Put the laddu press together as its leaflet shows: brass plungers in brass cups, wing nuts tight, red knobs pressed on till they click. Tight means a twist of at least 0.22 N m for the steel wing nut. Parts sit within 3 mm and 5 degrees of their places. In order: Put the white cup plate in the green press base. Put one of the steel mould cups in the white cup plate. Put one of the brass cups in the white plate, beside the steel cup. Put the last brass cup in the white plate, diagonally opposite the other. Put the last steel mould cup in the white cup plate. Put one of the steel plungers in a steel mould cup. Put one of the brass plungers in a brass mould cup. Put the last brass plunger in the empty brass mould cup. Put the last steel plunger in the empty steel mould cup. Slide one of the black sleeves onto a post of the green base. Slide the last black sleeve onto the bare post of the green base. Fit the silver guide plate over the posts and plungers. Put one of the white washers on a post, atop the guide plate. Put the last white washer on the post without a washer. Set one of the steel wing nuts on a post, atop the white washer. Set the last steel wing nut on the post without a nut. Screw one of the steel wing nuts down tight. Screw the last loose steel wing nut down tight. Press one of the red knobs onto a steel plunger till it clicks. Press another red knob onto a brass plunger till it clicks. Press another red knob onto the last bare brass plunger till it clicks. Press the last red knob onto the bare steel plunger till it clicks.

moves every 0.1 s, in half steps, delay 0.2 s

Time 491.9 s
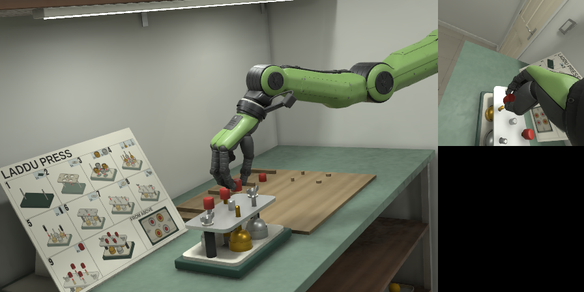C512 R498587560500600501413500450015t514532624i524562625m506563625r490543555e582549608

Rt504525490i497486495
hold
hold
R499502504
R498506507500502500500
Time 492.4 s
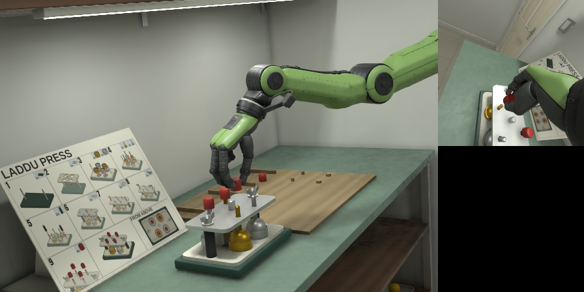C512 R498587561500600501413500450015t514532624i523562625m506563625r490543555e582549609

R499516504
R501524502
R500524500
R500516500
R500506500
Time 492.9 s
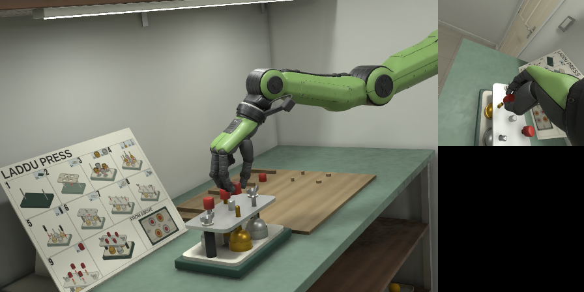C512 R498590562500600500413500451015t514532624i523562625m506563625r490543555e582551609

hold
R500500500
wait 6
R501498498
hold
hold
R500500500
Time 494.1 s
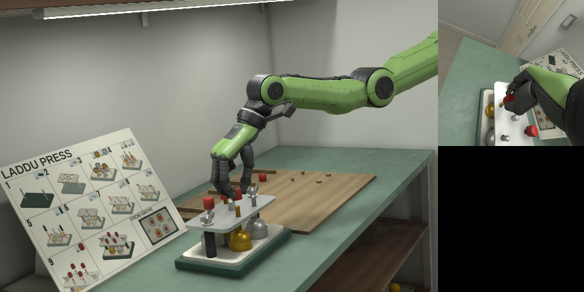C512 R498592562500600500413500451015t514532624i523562625m506563625r490543555e582552610

hold
R500504500
R502508501499500502500
R502512501
R502512501499500502500
R500510500499500502500
R500512500
